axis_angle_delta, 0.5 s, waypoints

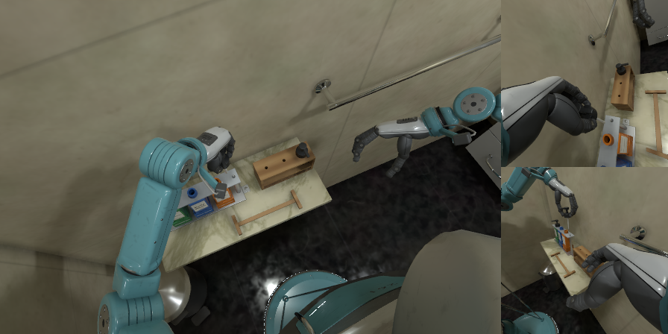R 344 -235 191, -34 55 -77, 85 52 0, 66, tips 15 6 124, 21 87 125, 4 88 125. L 498 83 240, 0 0 -100, -67 74 0, 26, tips 15 -26 124, 22 -67 125, 4 -68 125. Base. Camera 192 111 859, 39 -11 -92, -44 -90 -7

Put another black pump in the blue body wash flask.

right position: 0.0 0.0 0.0; rotation: -0.62 -0.61 0.48 0.4; gripper: 6.6; thumb: 0.0 0.0 0.0; index: 0.0 0.0 0.0; middle: 0.0 0.0 0.0
left position: 0.3 9.5 -0.7; rotation: 0.73 0.03 0.69 0.7; gripper: 1.2; thumb: 0.1 -1.5 -0.4; index: -0.1 1.0 -0.3; middle: 0.0 0.4 -0.1
base: 0.0 0.1 0.0
